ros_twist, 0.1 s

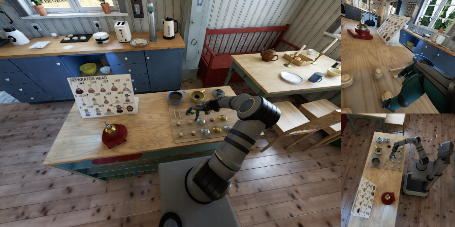R 463 -63 77, -24 35 -91, 79 61 2, 44, tips 12 0 104, 12 78 105, 5 36 62. Base. Head -8 52. Camera 14 147 725, 61 -9 -79, -15 -99 0

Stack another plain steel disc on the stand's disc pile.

twist: {linear: {x: 0.012, y: -0.211, z: -0.032}, angular: {x: 0.00, y: 0.01, z: -0.11}}
gripper: {position: 0.044}
thumb: {thumb_x: 0.000, thumb_y: 0.000, thumb_z: 0.000}
index: {index_x: 0.000, index_y: 0.000, index_z: 0.000}
middle: {middle_x: 0.000, middle_y: 0.000, middle_z: 0.000}
cmd_vel: {linear: {x: 0.000, y: 0.000}, angular: {z: 0.00}}
head: {pan: 0.00, tilt: 0.00}
